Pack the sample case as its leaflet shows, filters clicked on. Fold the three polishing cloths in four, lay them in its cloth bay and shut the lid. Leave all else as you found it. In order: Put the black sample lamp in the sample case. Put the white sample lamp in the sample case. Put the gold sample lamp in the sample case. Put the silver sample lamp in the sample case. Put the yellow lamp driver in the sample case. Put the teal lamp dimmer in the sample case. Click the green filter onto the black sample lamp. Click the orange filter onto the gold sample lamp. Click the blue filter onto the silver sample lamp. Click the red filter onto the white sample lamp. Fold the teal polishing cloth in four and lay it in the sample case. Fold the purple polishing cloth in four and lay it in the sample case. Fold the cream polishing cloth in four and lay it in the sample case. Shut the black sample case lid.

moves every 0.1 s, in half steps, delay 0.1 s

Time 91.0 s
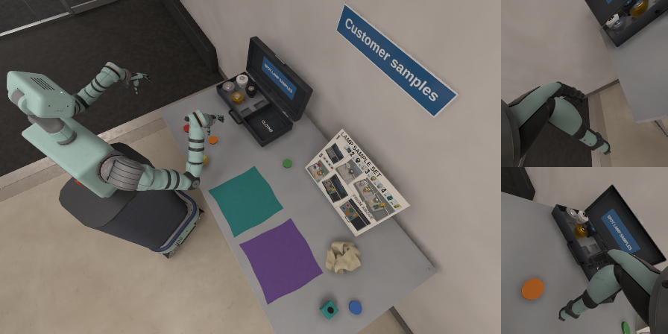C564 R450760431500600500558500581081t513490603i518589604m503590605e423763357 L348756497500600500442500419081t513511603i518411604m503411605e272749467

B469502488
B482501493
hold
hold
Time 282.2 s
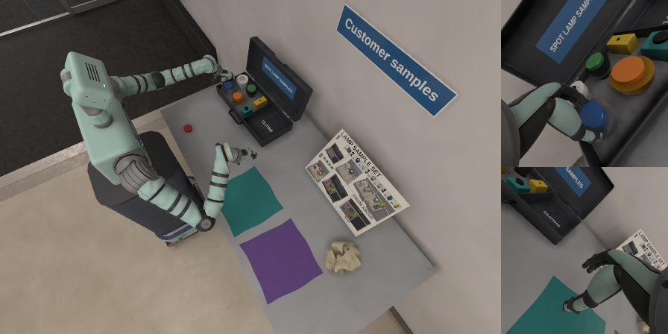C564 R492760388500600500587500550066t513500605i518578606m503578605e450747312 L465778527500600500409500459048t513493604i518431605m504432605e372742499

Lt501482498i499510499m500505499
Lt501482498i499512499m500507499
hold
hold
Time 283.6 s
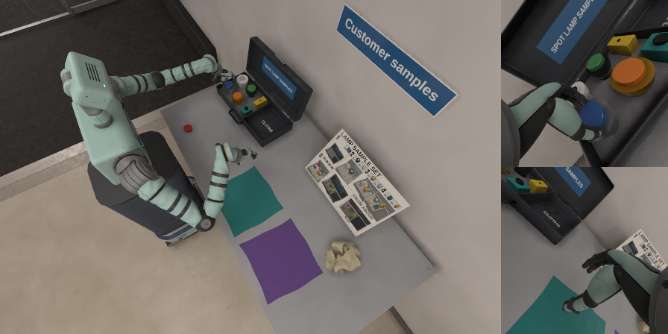C564 R492760388500600500587500550066t513500605i518578606m503578605e450747312 L465777527500600500409500459045t513491604i518432605m503433605e372742499

L496502498
L496502498
hold
hold
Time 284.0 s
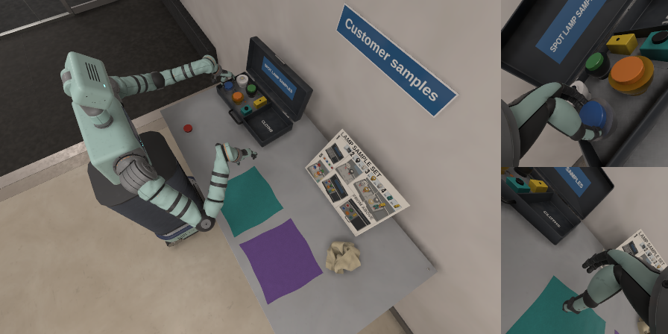C564 R492760388500600500587500550066t513500605i518578606m503578605e450747312 L465778526500600500409500459046t513491604i518432605m503433605e372742499

Lt500491499i500506499m500503499
Lt501500500i500501500m500501500
Lt500501500i500499500m500499500
Lt500501500i500498500m500498500
Lt500502500i500498500m500497500
Lt500502500i500497500m500497500
Lt500508500i500492500m500492500
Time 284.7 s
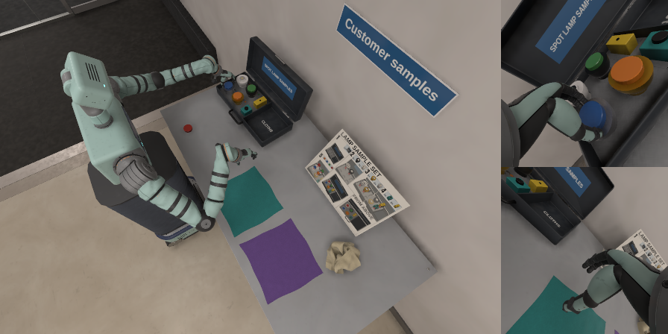C564 R492760388500600500587500550066t513500605i518578606m503578605e450747312 L465778526500600500409500459051t513493604i518429605m503430605e372742499

Li500492500m500492500
hold
Lt500502500
hold
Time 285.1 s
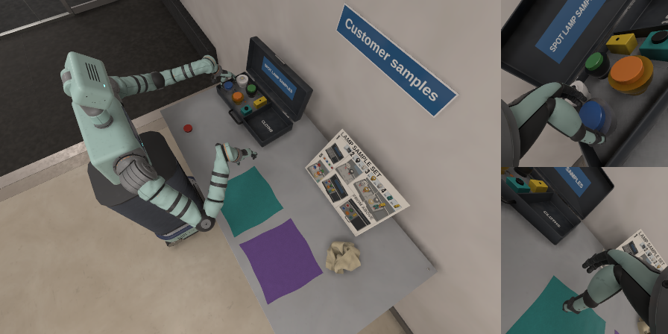C564 R492760388500600500587500550066t513500605i518578606m503578605e450747312 L465778526500600500409500459066t513500604i518421605m503422605e372742499

hold
L498482500
L494464497
L481454486500502498500
L469450471500504498500
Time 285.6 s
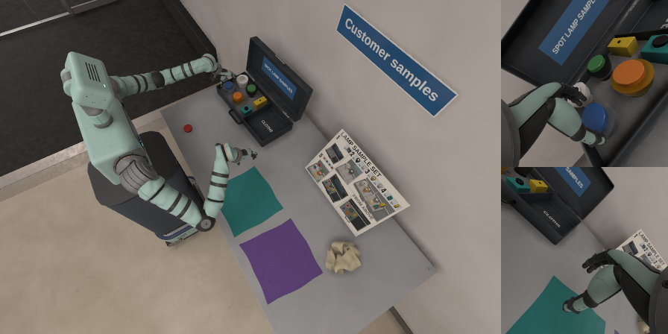C564 R492760388500600500587500550066t513500605i518578606m503578605e450747312 L464773526500600500409500459066t513500605i518421605m503422605e370742501

L452460457500506500500
L440474443500506502500
L434488439500508502500
L434496437498510500500
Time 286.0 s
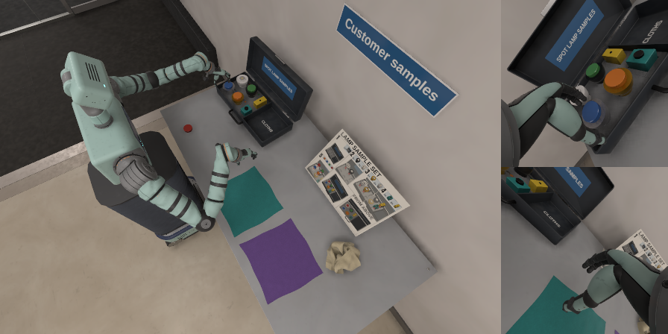C564 R492760388500600500587500550066t513500605i518578606m503578605e450747312 L453766516501600501407501463066t513500605i518421605m503422605e360746503

L439502433498510500500
L439508433498510502500
L441512431498510502500
L441514431500510502500
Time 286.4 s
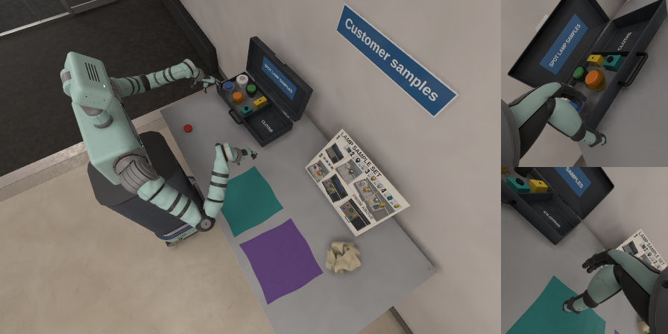C564 R492760388500600500587500550066t513500605i518578606m503578605e450747312 L440767501501600501405501470066t513500605i518421605m503422605e348751502

L441516431500512502500
L441516433498512502500
L441520433498510502500
L441522433498510500500e452524475
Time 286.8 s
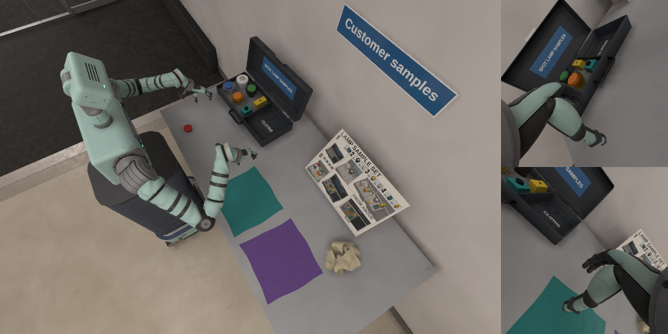C564 R492760388500600500587500550066t513500605i518578606m503578605e450747312 L428771487501600501402501478066t513500605i518421605m503422605e337755499

L440524437498508500500e451526471
L440528439
L442536442500502502500
L445540446
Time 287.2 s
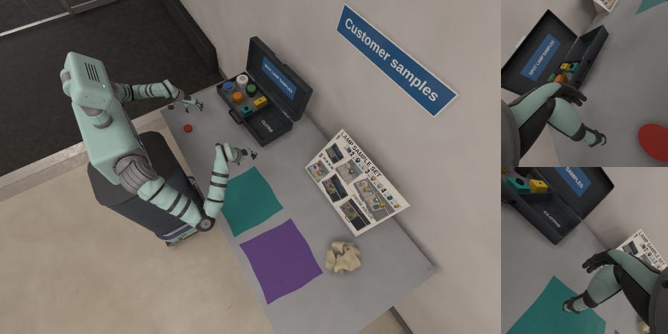C564 R492760388500600500587500550066t513500605i518578606m503578605e450747312 L415777473501600500402501482066t513500605i518421605m503422605e325761492

L453540453
L460536462
L471526473
L482516484
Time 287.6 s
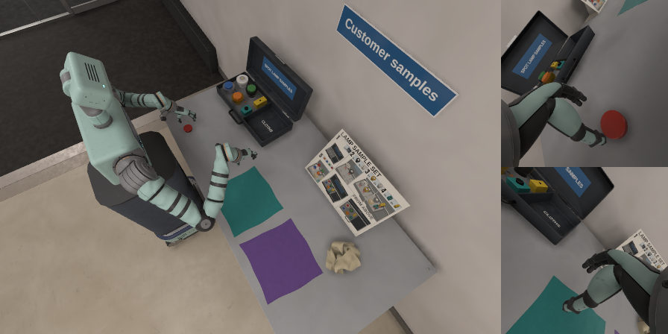C564 R492760388500600500587500550066t513500605i518578606m503578605e450747312 L405786464500600500402500482066t513500605i518421605m503422605e316764485

L489506493
hold
hold
hold
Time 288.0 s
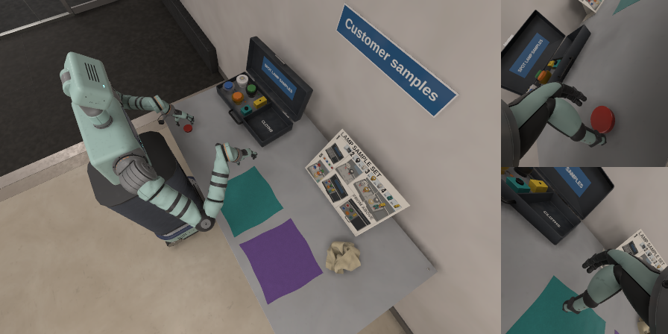C564 R492760388500600500587500550066t513500605i518578606m503578605e450747312 L404788462500600500402500482066t513500605i518421605m503422605e314764484

hold
L500504498
L500512498
L500522498
L500528498
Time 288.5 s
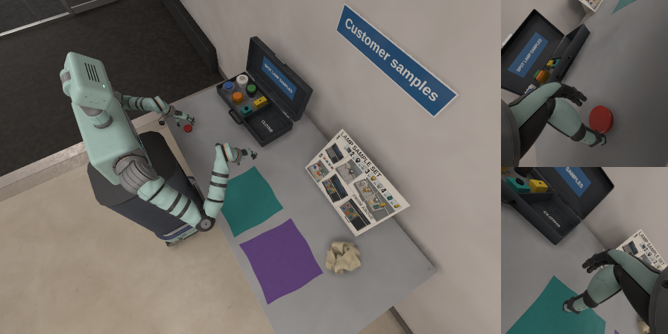C564 R492760388500600500587500550066t513500605i518578606m503578605e450747312 L404791462500600500402500482066t513500605i518421605m503422605e314764484

L498528498
L498526498
L498518500
L498510500
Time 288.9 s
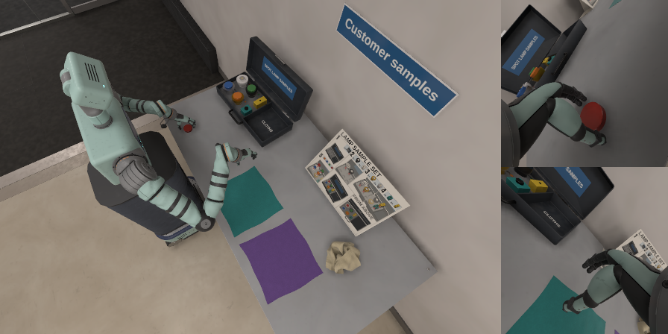C564 R492760388500600500587500550066t513500605i518578606m503578605e450747312 L404797462500600500402500482066t513500605i518421605m503422605e312764482

hold
L498500500
hold
hold
Lt500497500i500502500m500503500
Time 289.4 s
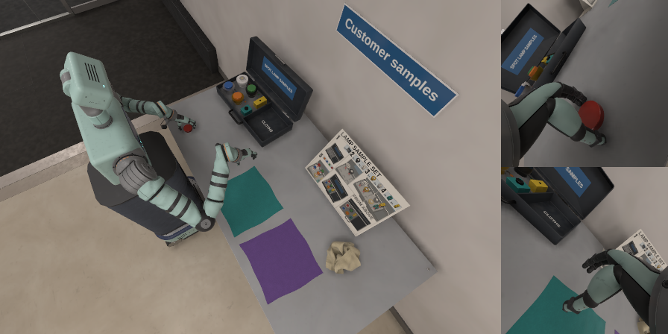C564 R492760388500600500587500550066t513500605i518578606m503578605e450747312 L404798462500600500402500482066t513500605i518421605m503422605e312764482

Lt500495500i500505500m500505500
hold
Lt500495500i500505500m500505500
Lt500495500i500505500m500505500
Lt500495500i500505500m500505500
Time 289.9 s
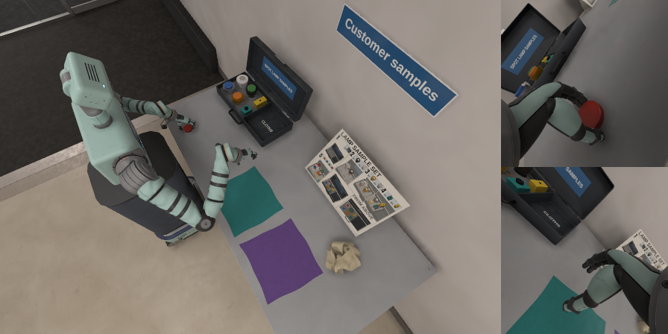C564 R492760388500600500587500550066t513500605i518578606m503578605e450747312 L404798462500600500402500482055t513495605i518427605m503428605e312764482

Lt500496500i500505500m500505500
Lt500496500i500505500m500505500
Lt500501500i500505500m500501500
Lt500494500i500503500m500501500
Lt500487499i500506499m500503499
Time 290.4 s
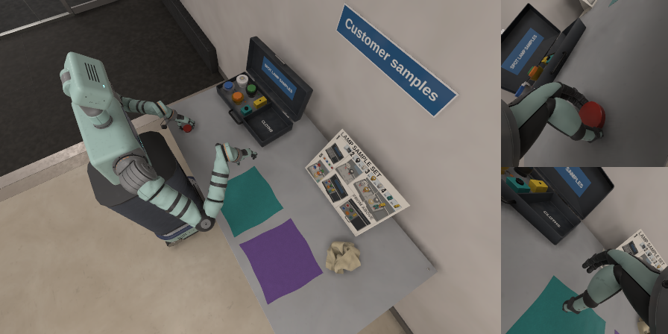C564 R492760388500600500587500550066t513500605i518578606m503578605e450747312 L404798462500600500402500482048t513493605i518433606m503432606e312764482

Lt501481498i500508499m500505499
Li499509499
Lt501482498i499511499m501507499
Lm501508499
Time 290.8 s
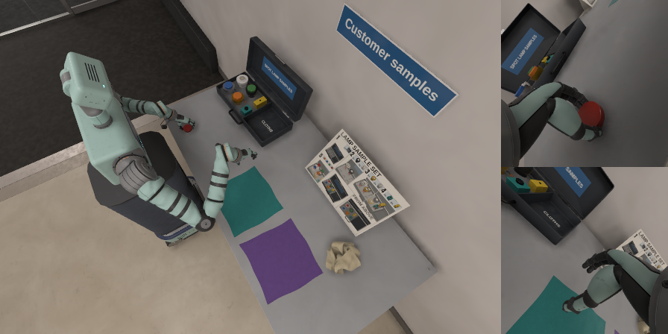C564 R492760388500600500587500550066t513500605i518578606m503578605e450747312 L404798462500600500402500482045t513490605i518432605m503432605e312764482

hold
hold
hold
L500482500
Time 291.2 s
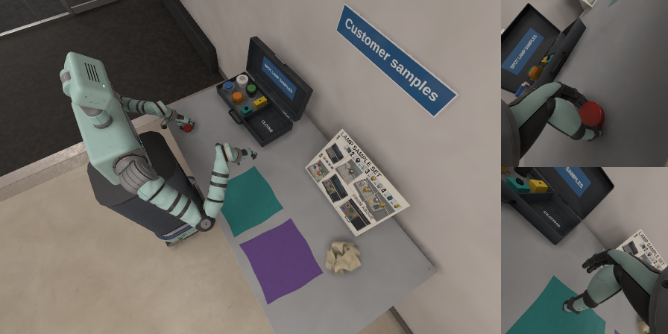C564 R492760388500600500587500550066t513500605i518578606m503578605e450747312 L404798462500600500402500482045t513490605i518433605m503433606e312764482

L500464502
L503446506498498500500
L506432517498494500500
L506432539500488500500
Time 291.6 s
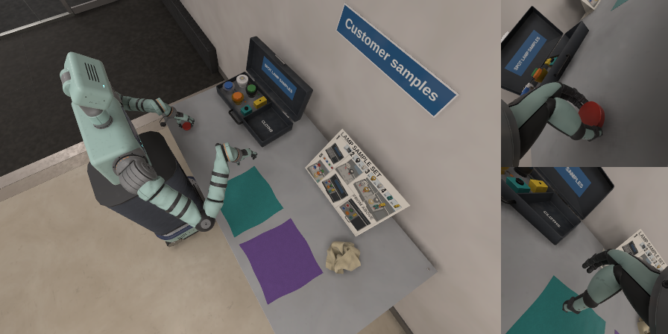C564 R492760388500600500587500550066t513500605i518578606m503578605e450747312 L405789463500600499402500481045t513490605i518433605m503433606e316764484

L506440559502486500500
L507450569500486500500
L508458573500486500500
L510462577500484500500
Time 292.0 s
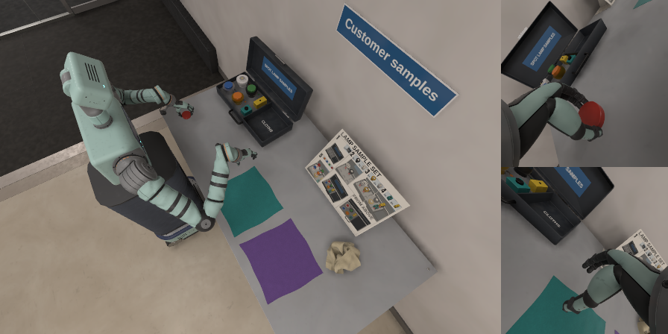C564 R492760388500600500587500550066t513500605i518578606m503578605e450747312 L407777476500600499404500471045t513490605i518433605m503433606e319759492

L512462578502484500500
L518464576502484500500
L522466575500484500500
L526468575500484500500
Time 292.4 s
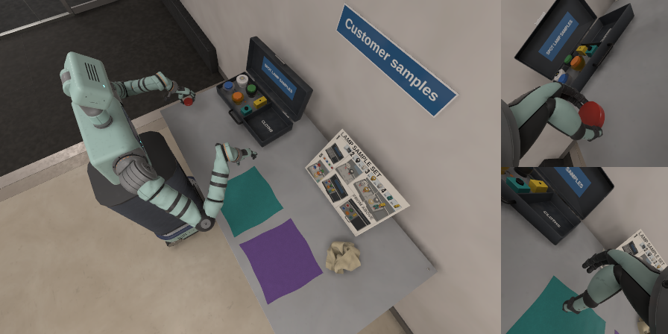C564 R492760388500600500587500550066t513500605i518578606m503578605e450747312 L410769493500600499408500460045t513490605i518433605m503433606e323753500

L528470573502486500500
L527476565502486500500e533488516
L524482555502488498500
L518488538502492498500
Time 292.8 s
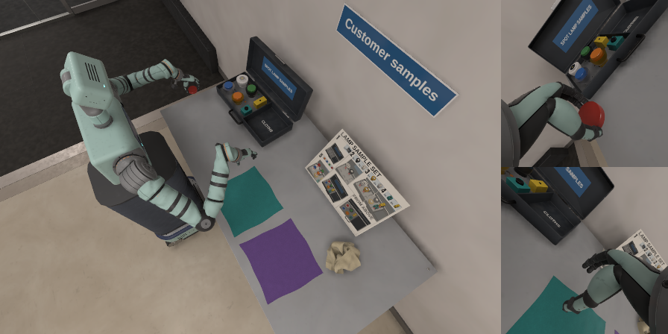C564 R492760388500600500587500550066t513500605i518578606m503578605e450747312 L417764509499600499413499450045t513490605i518433605m503433606e330750504

L512492523
L505494511500498500500
L500496502500498500500
hold
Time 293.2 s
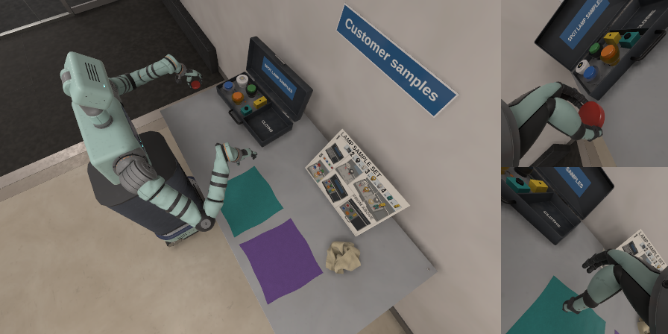C564 R492760388500600500587500550066t513500605i518578606m503578605e450747312 L419763514500600499415499448045t513490605i518433605m503433606e331749505

hold
B500500495
B500501482
B500502464
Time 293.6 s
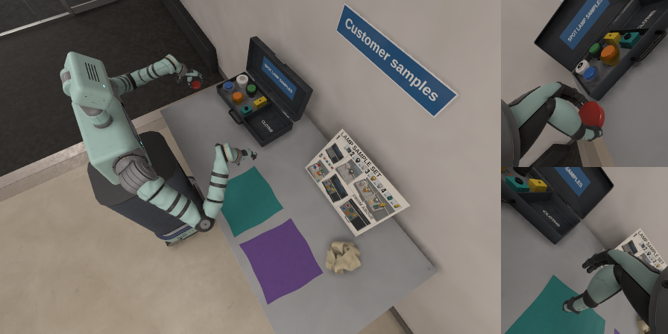C564 R492760385500600500588500548066t513500605i518578606m503578605e448747310 L422763512500600500414500450045t513490605i518433605m503433606e334749505

B501503450
B501503443
B501503442
B501503449
